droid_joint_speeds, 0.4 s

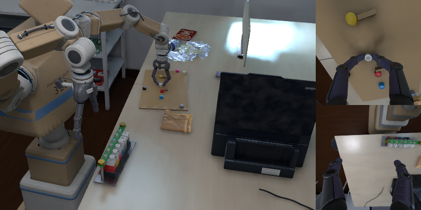R joints 153 36 -113 125 -76 49 85, 280 -247 386, 0 0 -100, 0 100 0, 126, tips 0 -74 146, 0 74 147. L joints 84 67 -125 51 -53 22 -101, 303 659 26, 0 0 -100, 100 -7 0, 17, tips 0 17 146, 0 -17 147. Torso joints 499. Base. Camera 722 -1155 1094, -19 82 -55, 97 25 2

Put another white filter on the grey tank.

[0.00, 0.00, 0.00, 0.00, 0.00, 0.00, 0.00, 0.00, 0.000, 0.000, 0.000, 0.000, 0.000, 0.000, 0.01, -0.01, -0.02, -0.01, 0.00, 0.02, -0.06, 1.00, 0.000, -0.010, -0.004, 0.000, 0.015, -0.006, 0.000, 0.000, 0.000, 0.000]
